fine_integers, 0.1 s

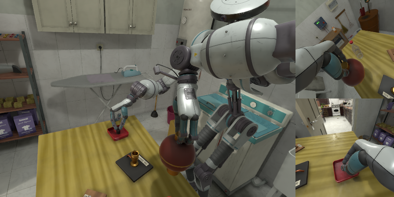R 652 -60 51, 11 55 -83, 97 -24 -3, 0, tips 22 46 152, 25 70 155, 9 56 79. L 509 334 290, -1 1 -100, -17 -99 0, 27, tips 19 -33 153, 29 -81 155, 5 -80 154. Camera 777 709 639, -31 -83 -45, -95 31 9
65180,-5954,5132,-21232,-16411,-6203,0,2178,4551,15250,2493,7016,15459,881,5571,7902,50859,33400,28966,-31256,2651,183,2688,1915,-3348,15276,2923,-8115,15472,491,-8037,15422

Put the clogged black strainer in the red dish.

65183,-5950,4633,-21236,-16416,-6219,0,2644,6173,14729,2736,5494,14895,881,5574,7894,50829,33381,29116,-31253,2652,183,1212,2415,-7048,13876,2902,-5364,14381,610,-6905,14967
